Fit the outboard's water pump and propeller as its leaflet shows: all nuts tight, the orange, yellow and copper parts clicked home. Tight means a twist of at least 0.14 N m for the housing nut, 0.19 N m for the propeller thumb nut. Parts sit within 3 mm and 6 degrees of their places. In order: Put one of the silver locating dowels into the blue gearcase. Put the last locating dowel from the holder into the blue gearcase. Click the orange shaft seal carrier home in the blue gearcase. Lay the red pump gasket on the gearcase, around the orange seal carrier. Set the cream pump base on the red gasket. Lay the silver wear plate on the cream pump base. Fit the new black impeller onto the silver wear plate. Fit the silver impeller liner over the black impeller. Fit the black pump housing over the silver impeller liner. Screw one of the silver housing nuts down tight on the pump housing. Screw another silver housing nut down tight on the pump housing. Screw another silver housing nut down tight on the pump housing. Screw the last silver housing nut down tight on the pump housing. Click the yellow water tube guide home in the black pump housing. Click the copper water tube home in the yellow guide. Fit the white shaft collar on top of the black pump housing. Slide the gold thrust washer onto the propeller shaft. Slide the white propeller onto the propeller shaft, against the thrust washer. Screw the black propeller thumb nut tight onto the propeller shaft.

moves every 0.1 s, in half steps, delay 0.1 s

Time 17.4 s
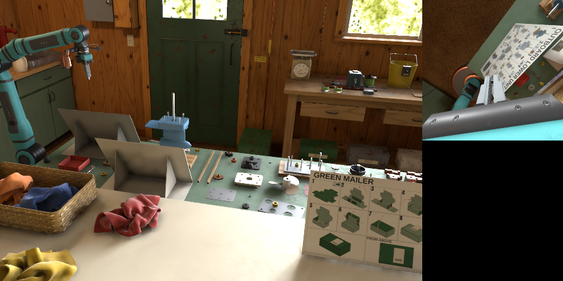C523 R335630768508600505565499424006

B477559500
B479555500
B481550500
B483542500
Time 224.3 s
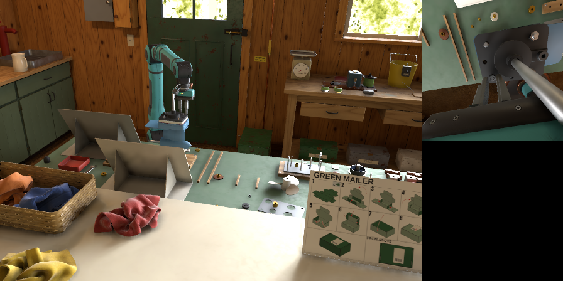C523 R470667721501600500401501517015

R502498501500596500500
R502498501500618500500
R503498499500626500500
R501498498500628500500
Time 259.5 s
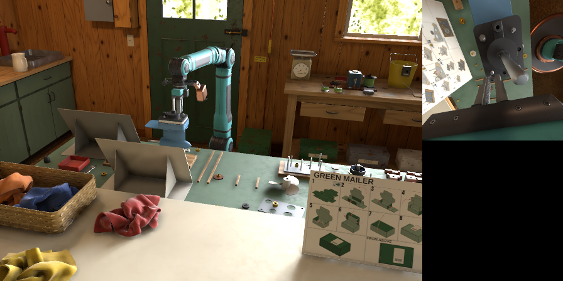C523 R466659704500600500523500597012

R502504501
R504506500
R504506500
R504506500
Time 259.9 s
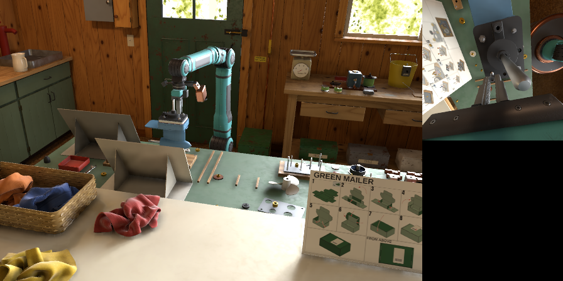C523 R466661704500600500522500597012

R504506500
hold
hold
hold
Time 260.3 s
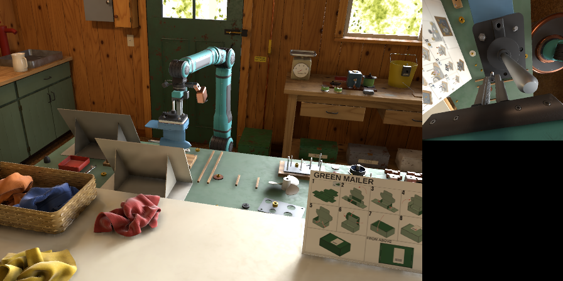C523 R466662704500600500522500597012

hold
hold
R504498502
hold
R504498502
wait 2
R501498503500498500500
R501502503500494500500
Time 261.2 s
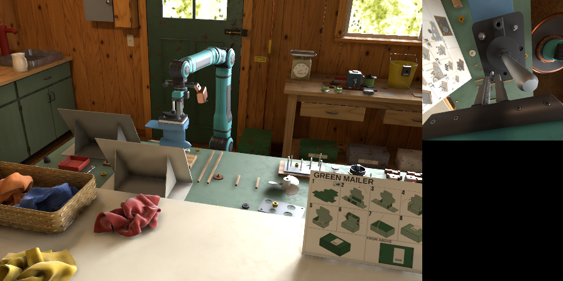C523 R467662703500600500522500597012

R501506503500486500500
R502510501500480500500
R502512501500476500500
R502514501500476500500
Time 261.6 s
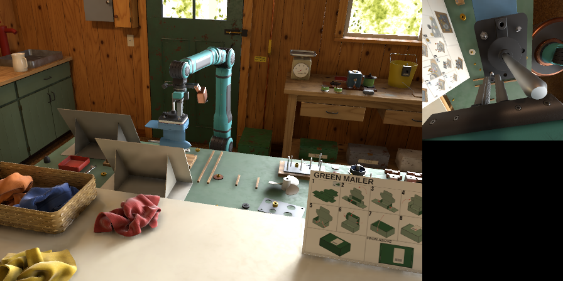C523 R467663703500600500513500599012

R502512501500478500500
R501510503500480500500
R501510503500482500500
R501508503500486500500
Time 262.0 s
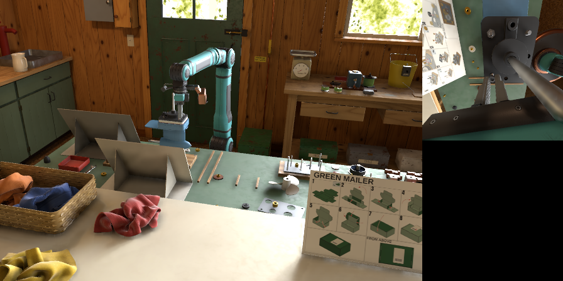C523 R467666703500600500498500600012

R501506503500490500500
hold
R504500502500512500500
R504502502500534500500
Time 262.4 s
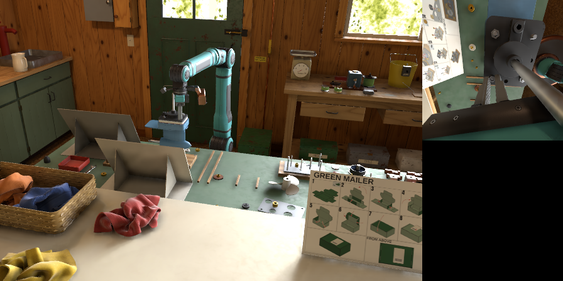C523 R467667704500600500493500600012

R503502499500570500500
R503500499500602500500
R501500498500622500500
R500500500498628499500
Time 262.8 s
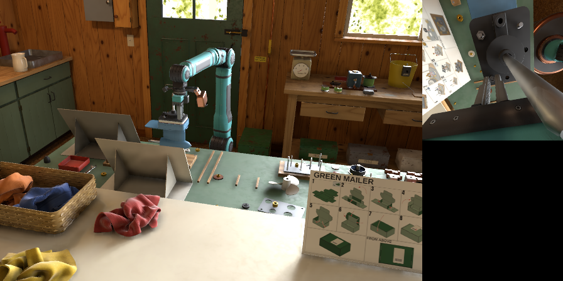C523 R467667703500600501541500591012

R500500500498628499500
R500500500498628499500
R499500502500630500500
R499500502500624500500
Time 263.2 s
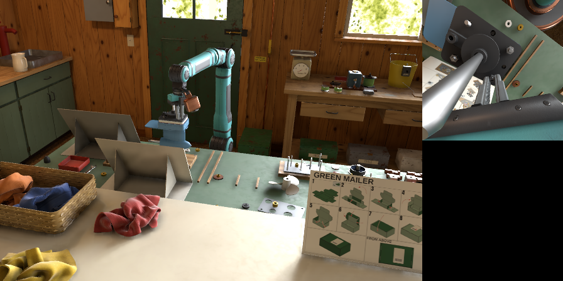C523 R466667703500600500595500532012

R501500503500598500500
R501500503500566500500
R503500503500534500500
hold
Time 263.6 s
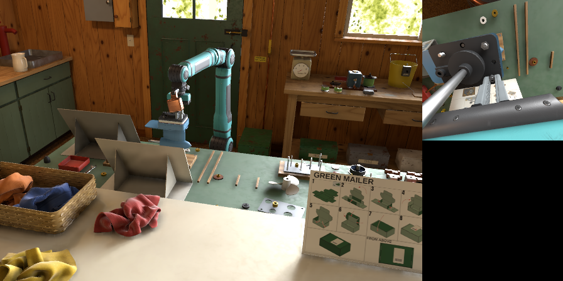C523 R465667703500600500597500475012

hold
hold
R504498502500484500500
R504496500500464500510
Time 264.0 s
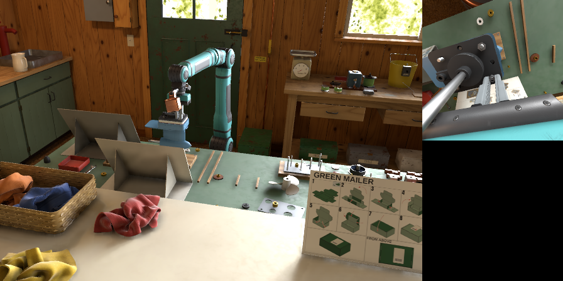C523 R465667703500600500596500472012

R506496501500428500505
R506496501500398500500
R505498502500378500500
R505498504500372500500
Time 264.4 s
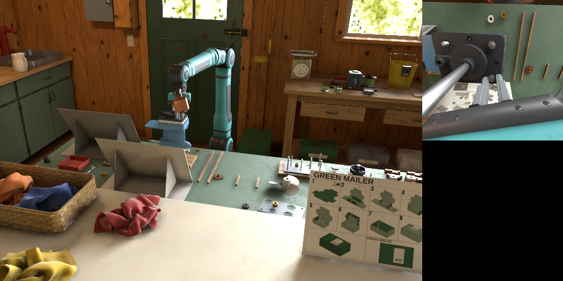C523 R466667702500600500597500522017

R505498504500372500500
R504498506500372500500
R504498506500372500500
R502498505500378500500
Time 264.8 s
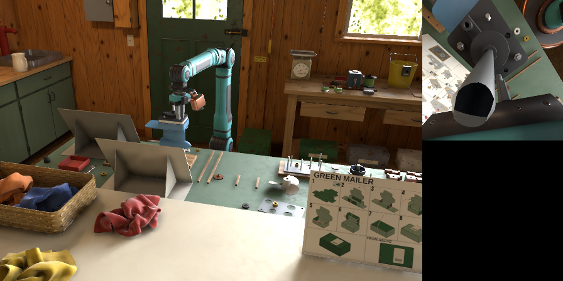C523 R467667703500600500548500588017

R502496505500402500500
R500498504500432500500
R501498503500478500500
R502498501500522500490
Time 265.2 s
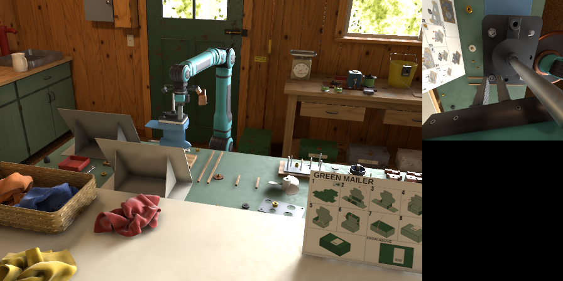C523 R467667704500600499492501600017

R501498498500570500500
R501498498501604498500
R499498497501622498500
R499498497500628500500
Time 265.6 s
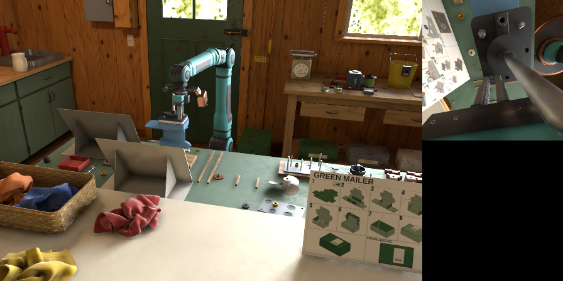C523 R467667703500600500538500592013

R498498499500628500500
R497498501500628500500
R497498501500626500500
R497498503500624500500
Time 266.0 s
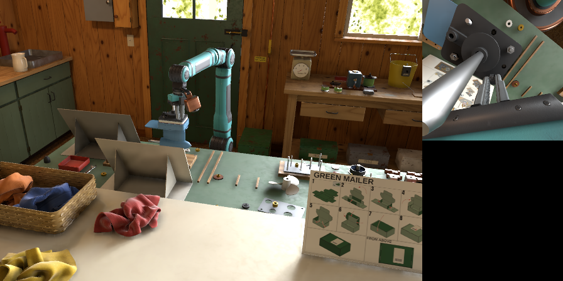C523 R466667702500600500594500533013

R498498504500604500500
R500498504500576500500
R503498503500528500500
R503498503500482500510
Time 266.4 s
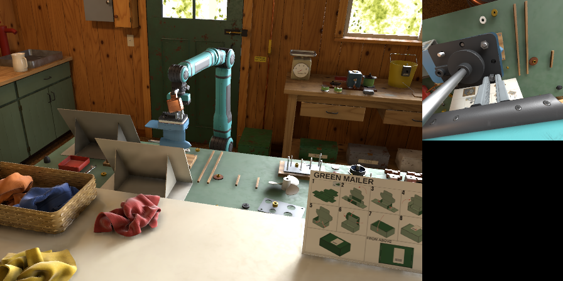C523 R465667702500600500596500473013

R505498502500432500504
R507498503500396500500
R507498503500376500500
R505498504500372500500
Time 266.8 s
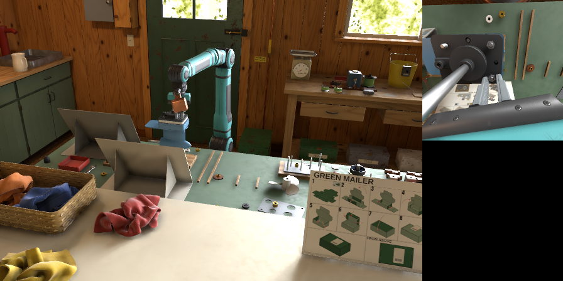C523 R466667702500600500598500518017

R505496504500372500500
R505498504500372500500
R504498506500372500500
R502498505500378500500
